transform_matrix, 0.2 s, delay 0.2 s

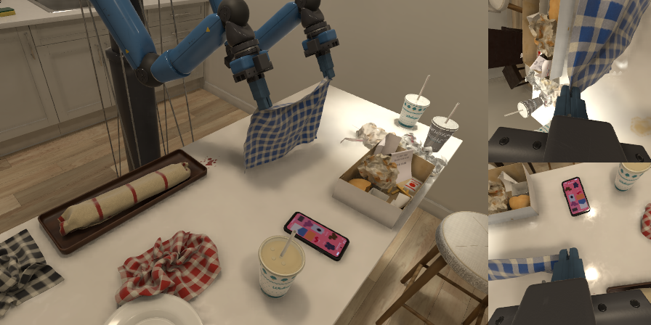R 625 -68 1181, 57 0 -82, -1 -100 0, 2. L 629 243 1181, 57 0 -82, -82 0 -57, 3. Base. Camera 1043 -650 1560, -49 61 -63, 73 67 9
right matrix: 0.820 -0.008 0.573 0.625 -0.008 -1.000 -0.002 -0.068 0.573 -0.003 -0.820 1.181; gripper: 0.002
left matrix: 0.000 -0.818 0.575 0.629 -1.000 -0.003 -0.005 0.243 0.006 -0.575 -0.818 1.181; gripper: 0.003
base: 0.000 0.000 0.000

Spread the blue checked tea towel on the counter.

right matrix: 0.787 -0.007 0.617 0.634 -0.004 -1.000 -0.007 -0.067 0.617 0.003 -0.787 1.205; gripper: 0.004
left matrix: -0.001 -0.786 0.619 0.639 -1.000 -0.004 -0.006 0.244 0.007 -0.619 -0.786 1.204; gripper: 0.004
